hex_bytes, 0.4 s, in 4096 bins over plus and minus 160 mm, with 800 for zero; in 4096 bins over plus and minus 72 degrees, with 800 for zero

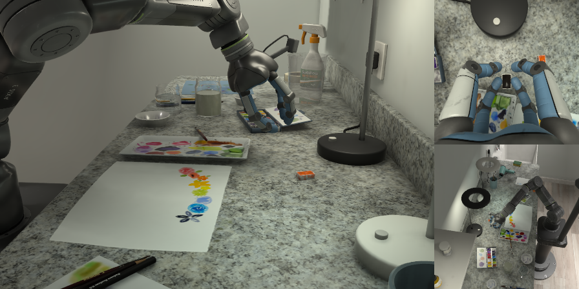R 120 239 850, 50 87 1, -56 34 -75, 29, tips 0 -22 146, 22 0 146, 0 23 147, -23 0 146. Camera 322, 0 32 95, 100 1 0

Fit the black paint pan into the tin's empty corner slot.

4ED4AA8048077F97BBD398008008008008008008057F27FC80E8077FD
